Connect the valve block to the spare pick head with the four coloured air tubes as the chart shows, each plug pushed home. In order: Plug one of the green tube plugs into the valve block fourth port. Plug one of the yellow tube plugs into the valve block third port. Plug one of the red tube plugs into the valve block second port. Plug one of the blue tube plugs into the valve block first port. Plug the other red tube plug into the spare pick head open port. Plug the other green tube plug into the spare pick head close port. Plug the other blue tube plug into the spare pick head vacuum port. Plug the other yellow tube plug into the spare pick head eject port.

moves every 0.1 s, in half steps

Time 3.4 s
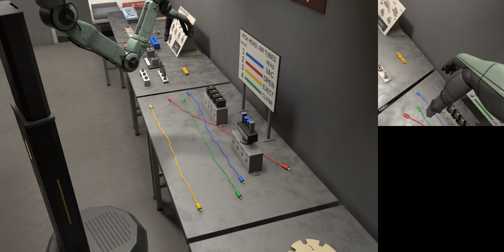C532 R478654726500600500582500558115t519487648i527625649m505626650r484626645e418662665

hold
B500500498
B500500493
B499500486
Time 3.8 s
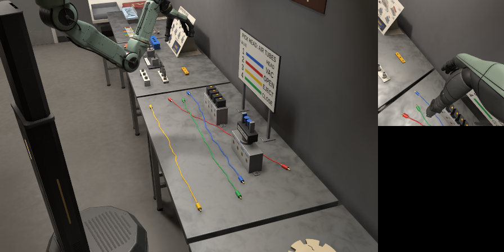C532 R480654724500600500582500557115t519487648i527625649m505626650r484626645e419662664

B498500478
R501498498 B498500471
B498500465
R501500498 B497500460
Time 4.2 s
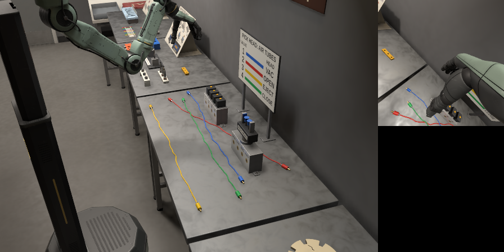C532 R490654710500600500587500548115t519487648i527625649m505626650r484626645e423662658

B497500455
B497500450
B497500445
R501500498 B496500441
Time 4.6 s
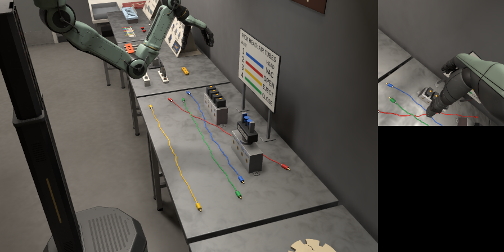C532 R505654686500600500594500534115t519487648i527625649m505626650r484626645e430662645

B496500438
B496500436
B495500434
B495500433
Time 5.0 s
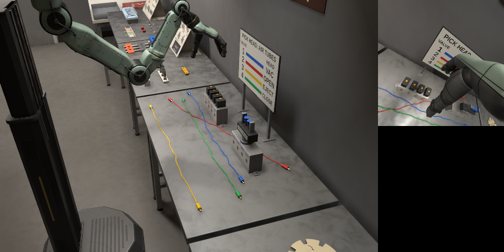C532 R517654652500600500599500514115t519487648i527625649m505626650r484626645e435662627

B496500433
B496500434
B495500435
B496500437
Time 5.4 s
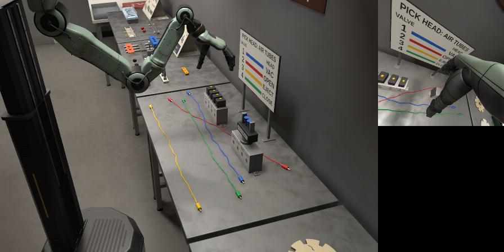C532 R523654616500600500600500494115t519487648i527625649m505626650r484626645e437662608

B496500440
B496500444
B496500448
B497500453
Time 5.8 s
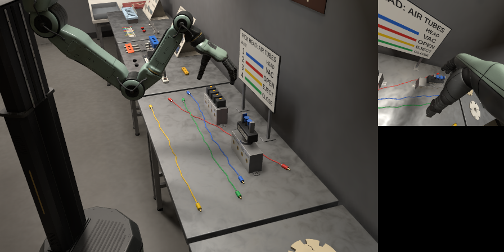C532 R521654585500600500597500477115t519487648i527625649m505626650r484626645e436662592

B497500458
R501500502 B498500464
B498500470
R501500502 B498500477
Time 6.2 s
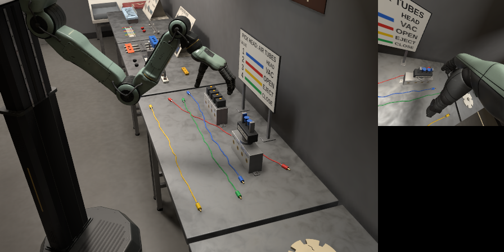C532 R518654567500600500594500467115t519487648i527625649m505626650r484626645e434662582

B499500483
R499500504 B500500490
R501500504 B501500496
B509500499
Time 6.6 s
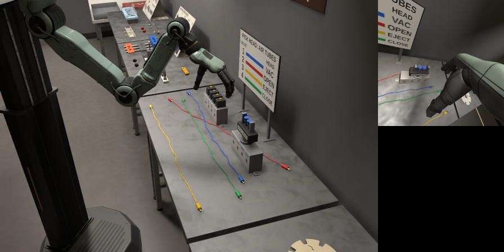C532 R517654563500600500593500464115t519487648i527625649m505626650r484626645e433662579

B522500498
B534500498
B543500497
B549500495
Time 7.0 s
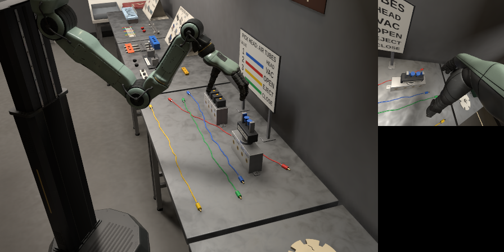C532 R532654554500600500593500463115t519487648i527625649m505626650r484626645e445662573

B551500494
B548500494
B542500495
B533500496
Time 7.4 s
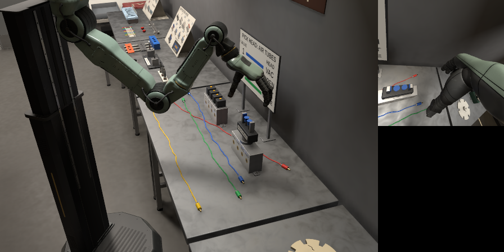C532 R551654544500600500592500462115t519487648i527625649m505626650r484626645e465662564

B521500497
hold
hold
B500500500
